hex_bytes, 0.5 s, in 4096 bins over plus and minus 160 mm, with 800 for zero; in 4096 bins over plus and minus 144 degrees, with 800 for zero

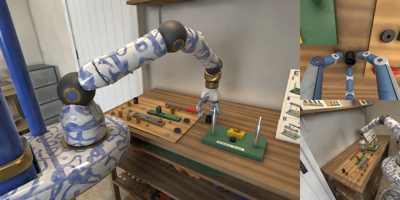R 271 423 793, -1 100 0, -40 -1 91, 42, tips 0 -29 147, 25 15 147, -25 14 147. Base. Camera 464, -2 38 93, 100 6 0

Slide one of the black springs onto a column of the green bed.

800800800800800800D058008707FF79D7C67FE8547D67FF800800800
